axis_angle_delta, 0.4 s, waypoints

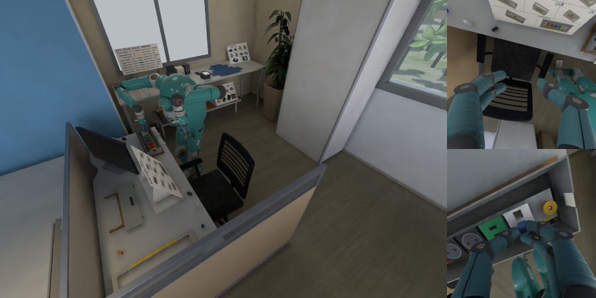R 303 -185 824, -1 -5 -100, -65 -76 5, 3, tips 0 -11 145, 12 14 146, -12 5 146. L 370 485 1118, 1 0 -100, -16 -99 0, 51, tips 0 35 146, 12 -33 147, -12 -34 146. Base. Camera 934 1277 1815, -57 -48 -66, -63 78 -3

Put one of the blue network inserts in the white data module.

right position: -0.2 0.1 -0.7; gripper: 0.0; thumb: 0.0 1.4 -0.7; index: 0.0 -1.9 -0.9; middle: 0.0 -0.3 -0.1
left position: 0.0 0.0 0.0; gripper: 5.1; thumb: 0.0 0.0 0.0; index: 0.0 0.0 0.0; middle: 0.0 0.0 0.0
base: 0.0 0.0 0.0
